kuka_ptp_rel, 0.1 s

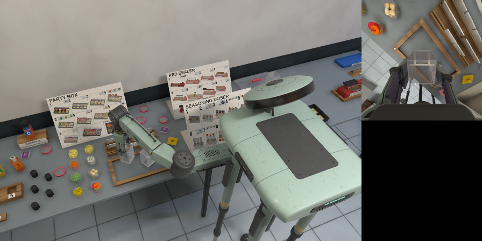R joints -103 103 80 74 -99 -103 -21, 474 543 952, 0 1 -100, 75 -66 -1, 55. Torso joints 610. Base. Camera -470 604 2107, 65 -25 -72, -36 -93 0

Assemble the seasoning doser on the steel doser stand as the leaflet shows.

PTP_REL {A1 1.65, A2 1.29, A3 -0.63, A4 -0.56, A5 -1.05, A6 -0.77, A7 -0.76}
GRIP(53.1)
